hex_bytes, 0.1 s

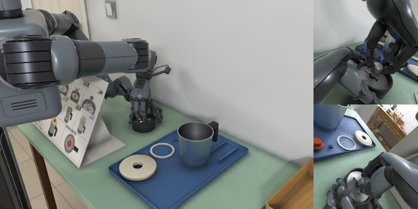R -72 555 1012, 0 100 -1, -34 0 -94, 18, tips 16 29 123, 25 62 125, 6 65 124, -13 42 57. L -71 596 1032, 2 55 -83, -100 9 4, 96, tips 17 13 122, 29 -106 123, 6 -107 125, -13 -40 67. Base. Camera 618, -2 45 89, 100 4 0

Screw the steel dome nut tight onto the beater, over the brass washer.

7F37ED801800800800F66800800800800800800800800800800800800800800800800800800000800800800800800800800800800800800800800800800
